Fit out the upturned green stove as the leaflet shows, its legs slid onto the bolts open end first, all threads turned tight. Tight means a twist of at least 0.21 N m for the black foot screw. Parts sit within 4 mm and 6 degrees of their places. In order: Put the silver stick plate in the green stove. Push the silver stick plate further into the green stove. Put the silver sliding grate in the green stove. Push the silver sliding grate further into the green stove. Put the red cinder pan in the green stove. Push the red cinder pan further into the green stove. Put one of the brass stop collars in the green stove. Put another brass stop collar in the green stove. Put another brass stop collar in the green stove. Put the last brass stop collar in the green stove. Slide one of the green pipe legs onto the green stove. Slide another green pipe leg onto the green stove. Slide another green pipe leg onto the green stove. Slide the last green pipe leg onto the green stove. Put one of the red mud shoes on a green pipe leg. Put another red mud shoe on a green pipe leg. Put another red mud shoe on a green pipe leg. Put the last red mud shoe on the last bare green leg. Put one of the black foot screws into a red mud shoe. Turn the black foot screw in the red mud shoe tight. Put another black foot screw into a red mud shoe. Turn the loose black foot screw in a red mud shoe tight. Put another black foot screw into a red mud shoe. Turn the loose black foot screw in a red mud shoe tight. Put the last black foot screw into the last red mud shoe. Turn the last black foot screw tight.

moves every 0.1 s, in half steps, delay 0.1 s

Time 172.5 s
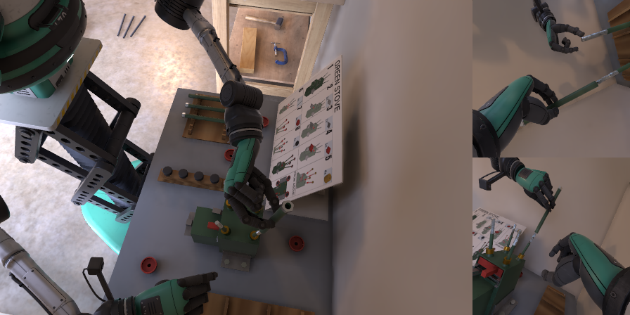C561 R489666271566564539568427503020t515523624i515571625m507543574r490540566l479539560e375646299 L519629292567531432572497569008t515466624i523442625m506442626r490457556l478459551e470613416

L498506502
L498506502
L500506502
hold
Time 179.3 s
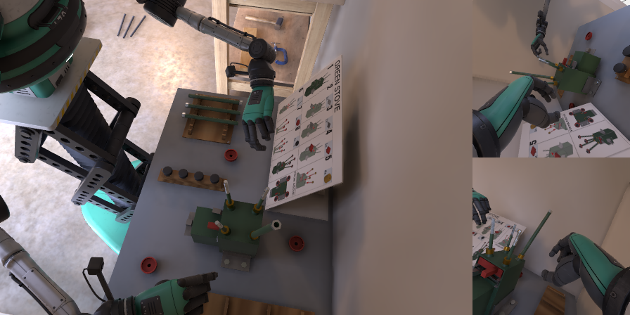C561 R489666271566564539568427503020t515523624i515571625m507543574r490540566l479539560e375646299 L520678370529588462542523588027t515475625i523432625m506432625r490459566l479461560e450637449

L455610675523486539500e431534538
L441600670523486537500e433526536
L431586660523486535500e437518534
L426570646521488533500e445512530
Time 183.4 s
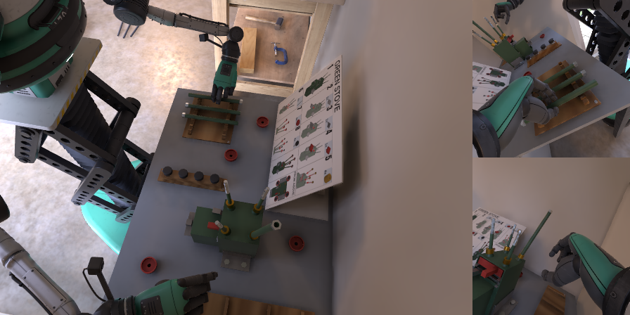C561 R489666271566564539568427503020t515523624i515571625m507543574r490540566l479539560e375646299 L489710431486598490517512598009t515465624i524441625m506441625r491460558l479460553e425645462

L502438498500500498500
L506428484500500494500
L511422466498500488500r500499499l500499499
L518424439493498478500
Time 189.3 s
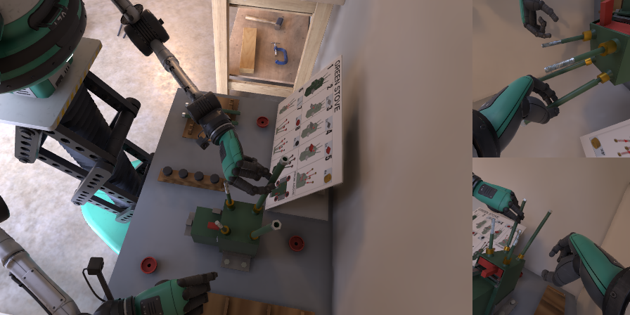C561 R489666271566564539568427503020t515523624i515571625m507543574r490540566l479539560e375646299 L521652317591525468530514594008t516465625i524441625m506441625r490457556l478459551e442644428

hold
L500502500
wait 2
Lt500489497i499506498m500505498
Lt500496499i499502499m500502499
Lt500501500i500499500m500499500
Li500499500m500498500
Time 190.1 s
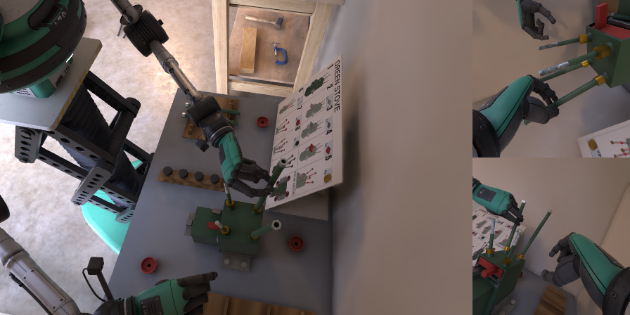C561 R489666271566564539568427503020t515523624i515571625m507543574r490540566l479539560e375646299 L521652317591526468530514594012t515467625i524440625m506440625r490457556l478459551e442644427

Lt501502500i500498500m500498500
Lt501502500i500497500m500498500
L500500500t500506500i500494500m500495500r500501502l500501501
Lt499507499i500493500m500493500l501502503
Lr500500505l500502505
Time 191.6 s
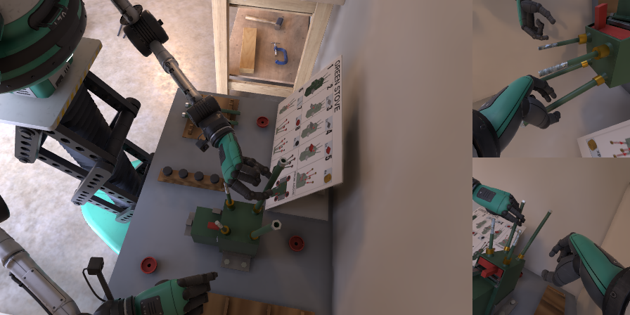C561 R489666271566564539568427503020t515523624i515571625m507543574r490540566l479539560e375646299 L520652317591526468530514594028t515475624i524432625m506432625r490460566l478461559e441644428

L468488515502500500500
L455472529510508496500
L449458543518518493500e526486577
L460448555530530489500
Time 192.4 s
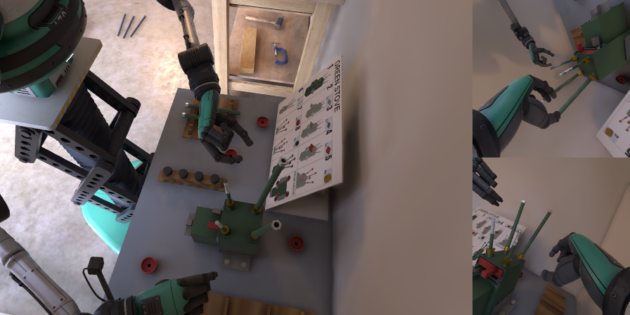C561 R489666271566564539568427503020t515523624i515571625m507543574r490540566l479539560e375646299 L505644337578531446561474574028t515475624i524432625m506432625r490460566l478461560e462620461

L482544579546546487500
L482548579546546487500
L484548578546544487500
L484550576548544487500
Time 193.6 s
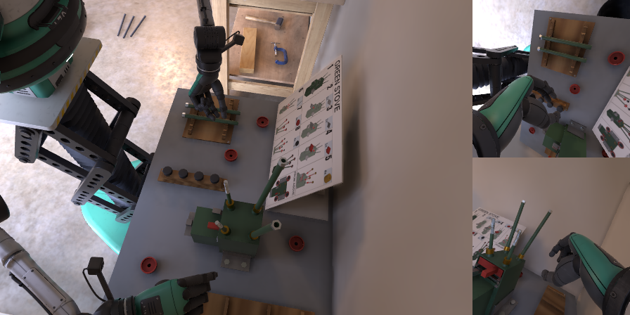C561 R489666271566564539568427503020t515523624i515571625m507543574r490540566l479539560e375646299 L491678386533576444555436446028t515475624i524432625m506432625r490460566l478461560e467598473

L480550571548544485500
L482550571548544485500
L480552571548544485500
L478552571548544483500
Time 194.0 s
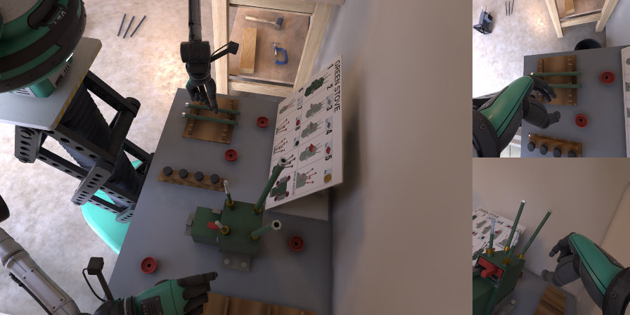C561 R489666271566564539568427503020t515523624i515571625m507543574r490540566l479539560e375646299 L486690403526589463525457413028t515475624i524432625m506432625r490460566l478461560e469598470

L478552571546546483500
L478552571546544485500
L480554567544540485500
L491552544532530489500
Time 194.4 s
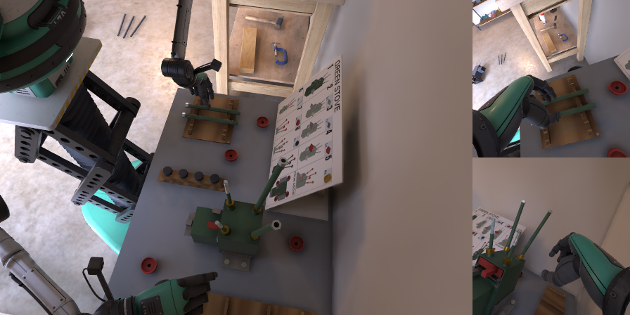C561 R489666271566564538568427503020t515523624i515571625m507543574r490540566l479539560e375646299 L480703420528595486487490401028t515475624i524432625m506432625r490460566l478461560e470602465

L503546520518516493500
L504528508508506496500
hold
hold
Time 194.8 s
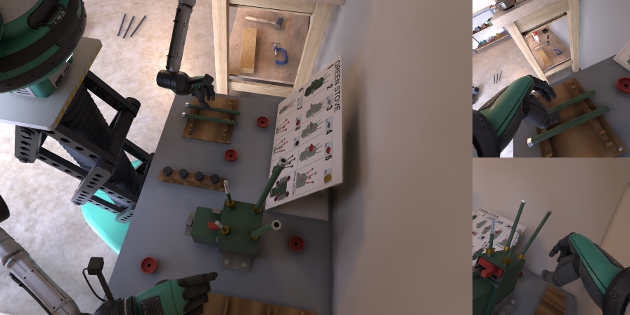C561 R489666271566564539568427503020t515523624i515571625m507543574r490540566l479539560e375646299 L481708422530595490483495402028t515475624i524432625m506432625r490460566l478461560e470606461

hold
L498508500
L498518500
L500526502
L504528502
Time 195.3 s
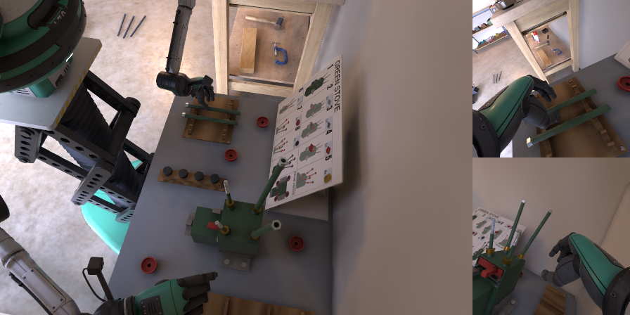C561 R489666271566564539568427503020t515523624i515571625m507543574r490540566l479539560e375646299 L481710422530595490483495402028t515475624i524432625m506432625r490460566l478461560e470608459

L504526500
L504518498
L502510500
hold
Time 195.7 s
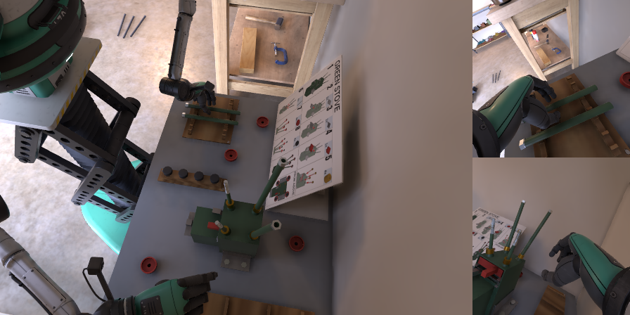C561 R489666271566564539568427503020t515523624i515571625m507543574r490540566l479539560e375646299 L482715422530595490483495402028t515475624i524432625m506432625r490460566l478461560e470611458

L500500500
hold
Lt500497500i500502500m500503500
Lt500495500i500505500m500505500
Lm500505500
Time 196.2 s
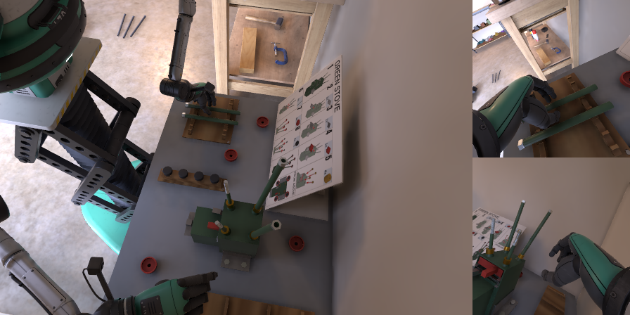C561 R489666271566564539568427503020t515523624i515571625m507543574r490540566l479539560e375646299 L482716422530595490483495402023t515473624i524434625m506434626r490460566l478461560e470611458

Lt500496500i500505500m500506500
Lt500496500i500505500m500506500
Lt500496500i500505500m500506500
Lt500496500i500505500m500501499
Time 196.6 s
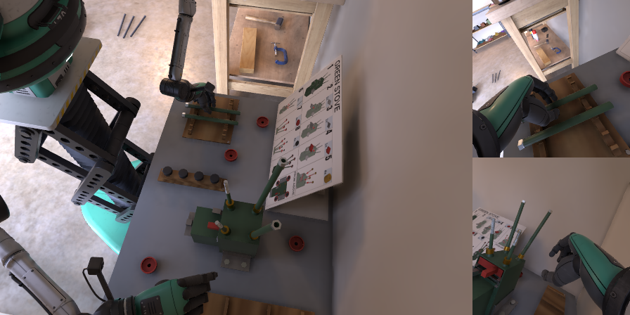C561 R489666271566564539568427503020t515523624i515571625m507543574r490540566l479539560e375646299 L482716422530595490483495402011t515467624i524440626m506440626r490460566l478461560e470611458

Lt500496500i500505500m500500499
Lt499500500i499501500m500502499
Lt500496499i499503499m500506499
Lt501491497i498506498m500508498r500500497l501499498
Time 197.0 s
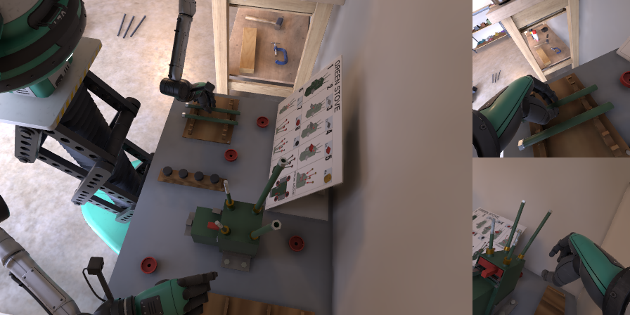C561 R489666271566564539568427503020t515523624i515571625m507543574r490540566l479539560e375646299 L482715422530595490483495402010t515466624i524441626m507441626r490460566l479461559e470610458

Lt501487495i499508497m499509496
Lt501488496r500500497l501499497
Lr500500497
Lr500500497l500500498
Lr500500497l500500498
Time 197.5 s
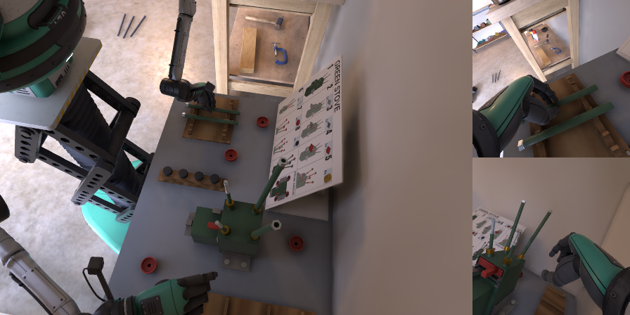C561 R489666271566564539568427503020t515523624i515571625m507543574r490540566l479539560e375646299 L482716422530595490483495402008t515465624i524442625m506441626r490460562l479460556e470610458

Lr500500497l500500498
L500496498
L500480498r500499498l500499498
L500462496
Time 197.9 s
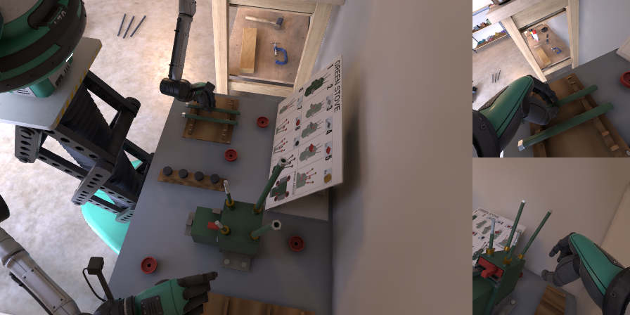C561 R489666271566564538568427503020t515523624i515571625m507543574r490540566l479539560e375646299 L482715422530595490483495402008t515465624i524442625m506442626r491460559l479460554e470610458

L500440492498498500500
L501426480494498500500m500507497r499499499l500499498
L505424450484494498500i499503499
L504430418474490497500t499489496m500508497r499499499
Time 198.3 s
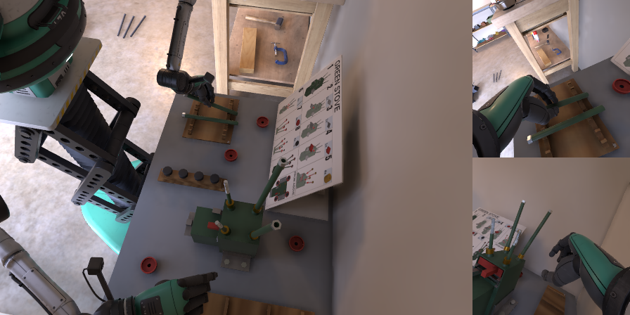C561 R489666271566564539568427503020t515523624i515571625m507543574r490540566l479539560e375646299 L482701418530594487484491402004t517464624i523446624m506442625r490459557l478459552e471602462

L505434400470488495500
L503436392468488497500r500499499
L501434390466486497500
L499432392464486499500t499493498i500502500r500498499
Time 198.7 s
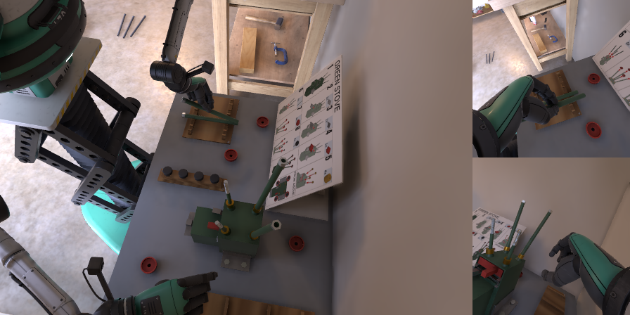C561 R489666271566564539568427503020t515523624i515571625m507543574r490540566l479539560e375646299 L483687395535588469492469405000t516457621i523447624m506447624r490458556l478458551e474600457

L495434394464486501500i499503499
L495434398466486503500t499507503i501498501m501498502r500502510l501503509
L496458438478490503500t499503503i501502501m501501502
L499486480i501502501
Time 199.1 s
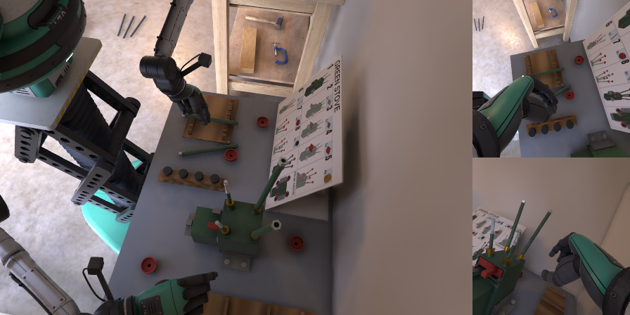C561 R489666271566564538568427503020t515523624i515571625m507543574r490540566l479539560e375646299 L482672372539579452503447415000t515459623i523446625m506448624r490459561l479461555e476600450

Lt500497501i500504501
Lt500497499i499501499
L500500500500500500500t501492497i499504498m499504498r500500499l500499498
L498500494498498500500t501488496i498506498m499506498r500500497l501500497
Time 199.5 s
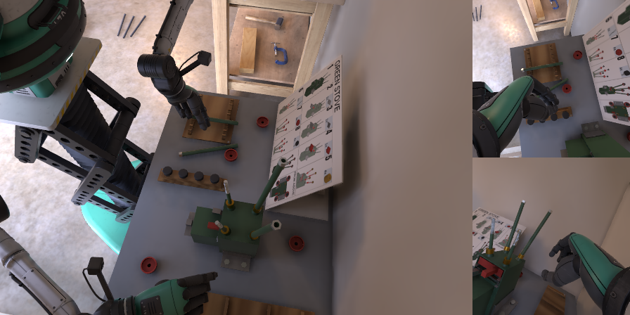C561 R489666271566564539568427503020t515523624i515571625m507543574r490540566l479539560e375646299 L482672372539578451503446416000t515459624i524449625m507449625r490459566l479461560e476600450

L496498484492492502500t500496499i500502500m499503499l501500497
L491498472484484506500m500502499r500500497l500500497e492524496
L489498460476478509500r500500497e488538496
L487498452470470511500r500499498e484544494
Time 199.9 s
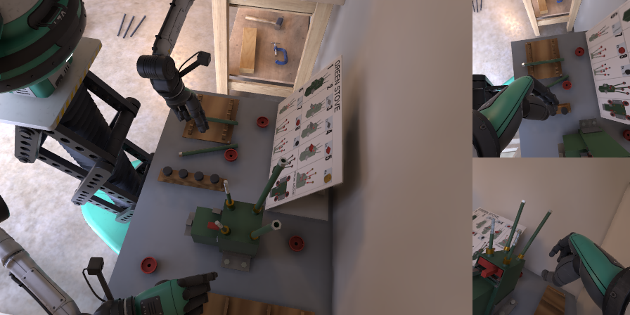C561 R489666271566564539568427503020t515523624i515571625m507543574r490540566l479539560e375646299 L481671367541575448512439422000t515458624i524450625m506450625r490460562l479461556e475604449

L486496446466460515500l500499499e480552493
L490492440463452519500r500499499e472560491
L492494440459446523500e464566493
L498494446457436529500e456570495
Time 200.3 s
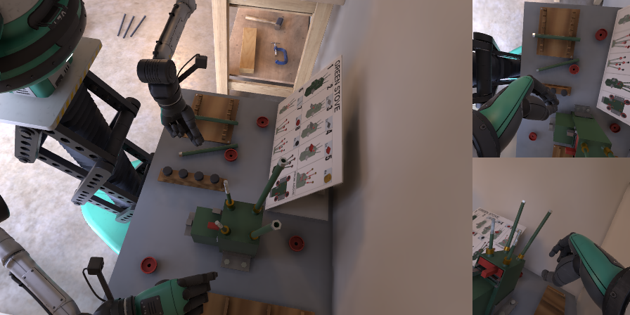C561 R489666271566564539568427503020t515523624i515571625m507543574r490540566l479539560e375646299 L479670354550566444542425449000t515458624i524450625m506450625r490459560l478460555e469617447

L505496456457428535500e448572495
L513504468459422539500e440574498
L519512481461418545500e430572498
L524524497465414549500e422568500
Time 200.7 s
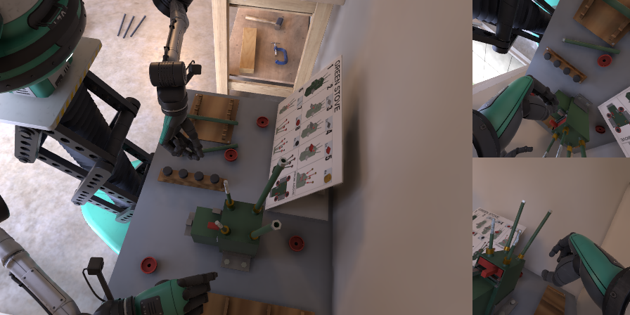C561 R489666271566564539568427503020t515523624i515571625m507543574r490540566l479539560e375646299 L482670345560568458578439514000t515458624i524450625m506450625r490459560l478460555e456633446

L528538515469410551500e418560502
L527552531475408553500e414556504
L523564547480410555500e410548505
L516574560483414552500e408540505
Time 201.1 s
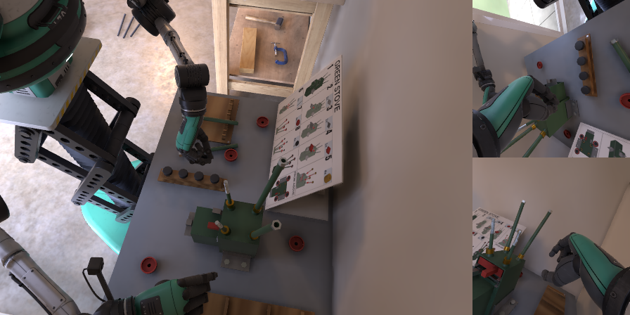C561 R489666271566564539568427503020t515523624i515571625m507543574r490540566l479539560e375646299 L487679350552583479569474568000t515458624i524450625m506450625r490459560l478460555e438645446

L506580570489418550500e412530507
L496584574493422548500e416524506
L490582576495430542500e424516506
L484574572497440536500e432510508
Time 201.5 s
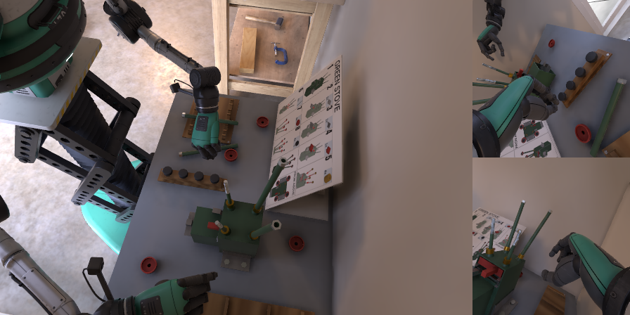C561 R489666271566564539568427503020t515523624i515571625m507543574r490540566l479539560e375646299 L486699368520598496516500599000t515458624i524450625m506450625r490459560l478460555e420650447

L480564565501450530500e442506506
L480552555503460524500e454504503
L483536540502472516500e466502503
L489522524500484510500
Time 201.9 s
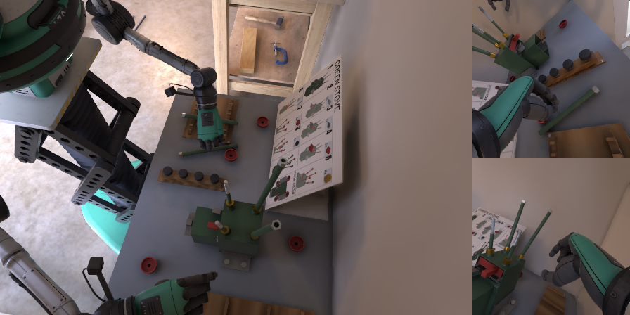C561 R489666271566564539568427503020t515523624i515571625m507543574r490540566l479539560e375646299 L482710379503600500487501599000t515458624i524450625m506450625r490459560l478460555e410651448

L494508510500492504500
hold
hold
hold
